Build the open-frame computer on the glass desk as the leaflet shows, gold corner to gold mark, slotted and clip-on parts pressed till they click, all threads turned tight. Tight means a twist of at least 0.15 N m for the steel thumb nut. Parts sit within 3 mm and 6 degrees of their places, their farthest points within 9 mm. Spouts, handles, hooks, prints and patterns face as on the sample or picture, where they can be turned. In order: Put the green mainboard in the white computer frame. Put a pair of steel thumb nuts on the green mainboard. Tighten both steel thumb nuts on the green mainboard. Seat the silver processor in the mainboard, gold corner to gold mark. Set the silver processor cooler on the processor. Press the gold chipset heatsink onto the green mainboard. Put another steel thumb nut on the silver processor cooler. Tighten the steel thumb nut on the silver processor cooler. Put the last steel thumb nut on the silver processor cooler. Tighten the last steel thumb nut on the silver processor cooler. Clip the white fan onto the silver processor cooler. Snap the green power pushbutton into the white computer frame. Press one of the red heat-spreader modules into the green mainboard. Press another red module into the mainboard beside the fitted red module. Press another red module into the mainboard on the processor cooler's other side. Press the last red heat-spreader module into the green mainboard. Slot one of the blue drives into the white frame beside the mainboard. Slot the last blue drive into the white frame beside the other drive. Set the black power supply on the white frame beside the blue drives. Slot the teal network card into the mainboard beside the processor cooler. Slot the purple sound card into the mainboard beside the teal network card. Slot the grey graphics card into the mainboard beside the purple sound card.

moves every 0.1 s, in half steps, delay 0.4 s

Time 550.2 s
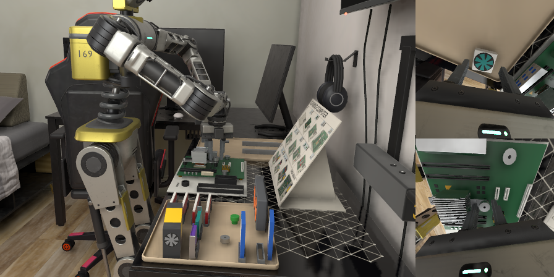C515 R513606583500600500596500528030e497542513 L503607639500600500518500402067e478509691

R500498500500392500500
R500500500500392500500
R500500500500392500500
R500500500500394500500e514472505
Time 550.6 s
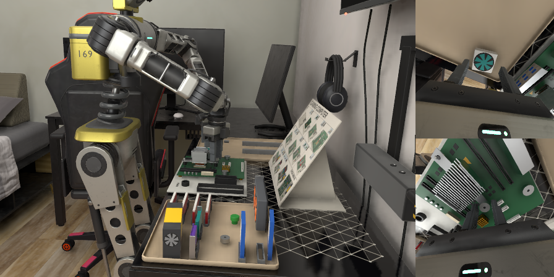C515 R513606584500600500547500588030e501537514 L503607639500600500518500402067e478509691

R500498500500394500500
R500500500500392500500
R500500500500392502500
R500500500500400502500
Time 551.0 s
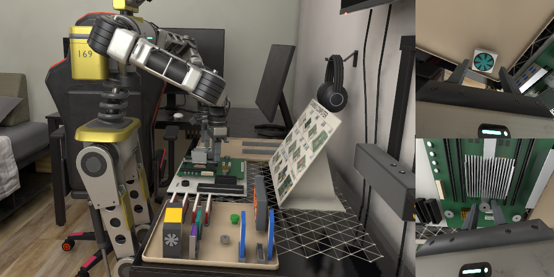C515 R513606584500600500469500595030e503532515 L503607639500600500518500402067e478509691

R500500500502436500500
hold
R500500498500496500500
R502498500500500500470
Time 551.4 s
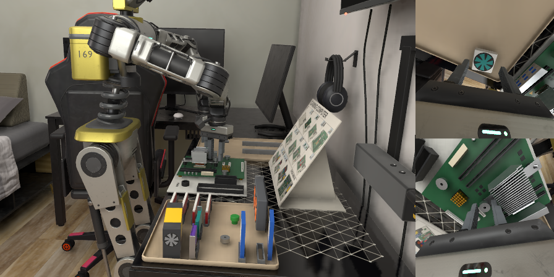C515 R512606583500600500411500545030e505527516 L503607639500600500518500402067e478509692

hold
hold
hold
hold
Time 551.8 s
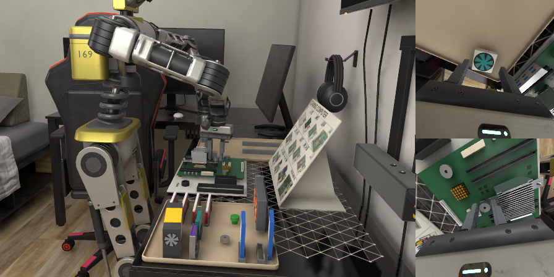C515 R512606583500600500404500527024e506526516 L503607639500600500518500402067e478509692

hold
R500500502500546500500
R500500502500594500500
R500500502500612500500e494514496
R502500500500612500500
R502500500500612500500
R502500500500614500500
